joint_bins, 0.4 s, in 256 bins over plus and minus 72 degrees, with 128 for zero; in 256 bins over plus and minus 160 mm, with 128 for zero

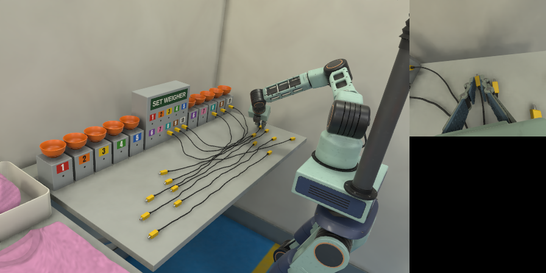R joints 72 77 58 94 -126 69 116, 509 -476 846, 15 -69 -71, -98 -21 -1, 13. Torso joints 391. Camera -142 1078 1518, 49 -76 -42, -81 -58 11

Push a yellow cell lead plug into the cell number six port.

128 127 129 129 129 129 128 0 128
